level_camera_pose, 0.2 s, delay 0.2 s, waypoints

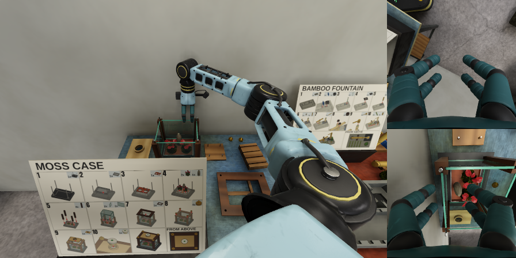R -25 439 546, -1 100 -3, 2 -3 -100, 50, tips 18 -34 131, 19 33 131, -19 33 131, -19 -33 131. L -550 403 -23, 0 100 0, -84 0 -55, 36, tips 19 26 131, 19 -26 131, -19 -26 131, -19 26 131. Base. Head -39 44. Camera 654, 0 70 72, 100 0 0
R494610386499600497502497400050t500500500i500500500m500500500r500500500 L363601244500600500416500445036t500500500i500500500m500500500r500500500 B500500500 E500500

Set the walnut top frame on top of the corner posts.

R520610366498600496502496400052t500499500i500501500m500501500r500499500 L363601244500600501416500445036
